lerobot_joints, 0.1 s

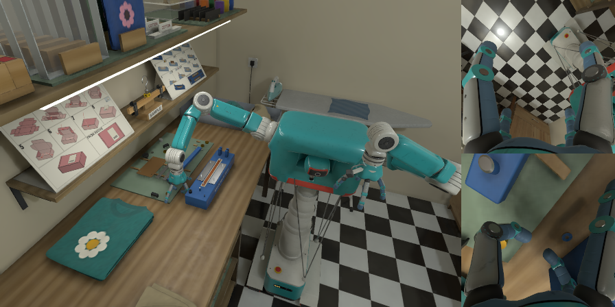R joints -37 114 7 97 -68 56 99, 312 -604 841, 0 0 -100, 18 98 0, 26, tips 0 -20 111, 95 0 110, 0 19 111, -96 0 108. L joints 106 47 -52 94 -66 115 -11, 399 131 1164, 1 0 -100, 0 -100 0, 126, tips 0 73 123, 73 0 123, 0 -73 123, -73 0 123. Torso joints 385. Base. Camera 1164 -93 1773, -78 -23 -58, -31 95 4
{"right_j1.pos": -37.1, "right_j2.pos": 113.5, "right_j3.pos": 7.3, "right_j4.pos": 97.4, "right_j5.pos": -68.1, "right_j6.pos": 55.9, "right_j7.pos": 99.5, "right_grip.pos": 20, "right_thumb_x.pos": 0.0, "right_thumb_y.pos": -20.2, "right_thumb_z.pos": 111.3, "right_index_x.pos": 94.8, "right_index_y.pos": 0.0, "right_index_z.pos": 109.8, "right_middle_x.pos": 0.0, "right_middle_y.pos": 18.8, "right_middle_z.pos": 110.9, "right_ring_x.pos": -95.9, "right_ring_y.pos": 0.0, "right_ring_z.pos": 108.5, "left_j1.pos": 106.1, "left_j2.pos": 47.1, "left_j3.pos": -52.2, "left_j4.pos": 94.0, "left_j5.pos": -66.5, "left_j6.pos": 115.4, "left_j7.pos": -11.0, "left_grip.pos": 100, "left_thumb_x.pos": 0.0, "left_thumb_y.pos": 72.7, "left_thumb_z.pos": 123.1, "left_index_x.pos": 72.8, "left_index_y.pos": 0.0, "left_index_z.pos": 123.1, "left_middle_x.pos": 0.0, "left_middle_y.pos": -72.8, "left_middle_z.pos": 123.1, "left_ring_x.pos": -72.8, "left_ring_y.pos": 0.0, "left_ring_z.pos": 123.1, "t1.pos": 385.1, "forward.pos": 0.0, "left.pos": 0.0, "turn_left.pos": 0.0}

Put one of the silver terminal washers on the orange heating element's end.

{"right_j1.pos": -36.0, "right_j2.pos": 113.0, "right_j3.pos": 7.2, "right_j4.pos": 98.8, "right_j5.pos": -69.4, "right_j6.pos": 56.5, "right_j7.pos": 101.2, "right_grip.pos": 21, "right_thumb_x.pos": 0.0, "right_thumb_y.pos": -20.1, "right_thumb_z.pos": 111.3, "right_index_x.pos": 96.9, "right_index_y.pos": 0.0, "right_index_z.pos": 107.8, "right_middle_x.pos": 0.0, "right_middle_y.pos": 19.4, "right_middle_z.pos": 111.4, "right_ring_x.pos": -96.1, "right_ring_y.pos": 0.0, "right_ring_z.pos": 108.1, "left_j1.pos": 106.0, "left_j2.pos": 47.3, "left_j3.pos": -52.2, "left_j4.pos": 94.2, "left_j5.pos": -66.4, "left_j6.pos": 115.4, "left_j7.pos": -11.1, "left_grip.pos": 100, "left_thumb_x.pos": 0.0, "left_thumb_y.pos": 72.7, "left_thumb_z.pos": 123.1, "left_index_x.pos": 72.8, "left_index_y.pos": 0.0, "left_index_z.pos": 123.1, "left_middle_x.pos": 0.0, "left_middle_y.pos": -72.8, "left_middle_z.pos": 123.1, "left_ring_x.pos": -72.8, "left_ring_y.pos": 0.0, "left_ring_z.pos": 123.1, "t1.pos": 385.1, "forward.pos": 0.0, "left.pos": 0.0, "turn_left.pos": 0.0}
